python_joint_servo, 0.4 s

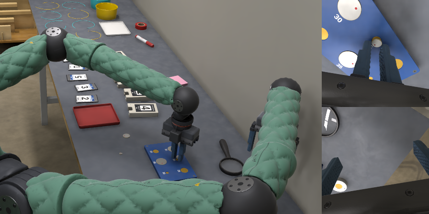R joints -10 112 13 100 111 -89 14, 644 -660 147, 0 0 -100, 0 -100 0, 110. L joints 104 -8 -95 85 104 -84 92, 609 -379 32, -1 0 -100, 0 -100 0, 14. Torso joints 461. Camera -557 -920 984, 76 40 -52, 51 -85 9
right.servo_j([-0.174, 1.953, 0.234, 1.743, 1.943, -1.546, 0.247])
right.gripper.move(0.110)
left.servo_j([1.814, -0.147, -1.653, 1.484, 1.819, -1.468, 1.610])
left.gripper.move(0.014)
torso.move(0.461)

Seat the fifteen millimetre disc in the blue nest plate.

right.servo_j([-0.175, 1.954, 0.235, 1.742, 1.943, -1.545, 0.247])
left.servo_j([1.807, -0.148, -1.658, 1.489, 1.813, -1.463, 1.615])
left.gripper.move(0.011)
